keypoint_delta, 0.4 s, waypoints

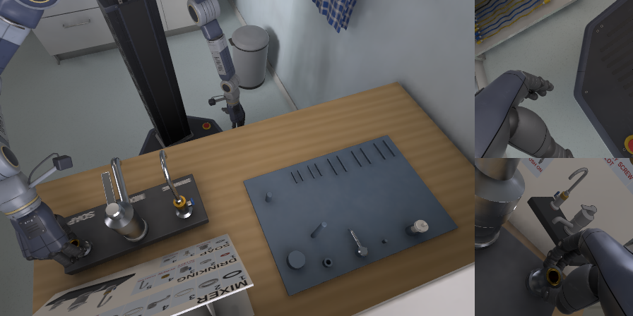R -370 625 138, 0 100 -1, 51 -1 -86, 24, tips 13 27 124, 26 64 125, 6 67 125, -10 43 56, -22 42 51. L -46 1070 843, -27 87 40, -49 -49 72, 96, tips 15 12 123, 21 -106 124, 4 -106 125, -13 -107 122, -28 -104 102. Base. Camera 1505, 0 86 50, 100 0 0

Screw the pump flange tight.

R499501499479499494519500508t500495500i500505500m500505500r500500500l501499500 L500500500 B500500500
